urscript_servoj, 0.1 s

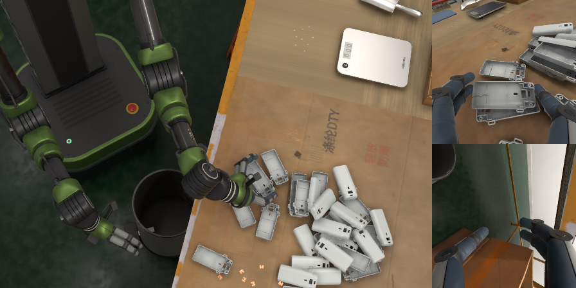R joints 0 22 89 8 -97 -31, 710 -143 628, 69 44 -57, 48 31 82, 53, tips 0 -35 145, 12 34 147, -12 34 147. L joints -13 52 56 -47 -80 165, 761 254 784, -14 80 -59, 98 1 -21, 98, tips 0 58 146, 12 -57 147, -12 -58 147. Torso joints 326. Camera 1109 -204 2325, -30 24 -92, 53 85 5
servoj([-0.0003, 0.3780, 1.5459, 0.1449, -1.6975, -0.5352]) # right
rq_move(149) # right
set_thumb([0.000, -0.035, 0.145]) # right
set_index([0.012, 0.034, 0.147]) # right
set_middle([-0.012, 0.034, 0.147]) # right
servoj([-0.2235, 0.9044, 0.9741, -0.8191, -1.3915, 2.8806]) # left
rq_move(57) # left
set_thumb([0.000, 0.058, 0.146]) # left
set_index([0.012, -0.057, 0.147]) # left
set_middle([-0.012, -0.058, 0.147]) # left
set_torso([0.326])

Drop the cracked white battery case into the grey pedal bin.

set_thumb([0.000, -0.036, 0.145]) # right
rq_move(69) # left
set_thumb([0.000, 0.057, 0.146]) # left
set_index([0.012, -0.057, 0.148]) # left
set_middle([-0.012, -0.057, 0.147]) # left
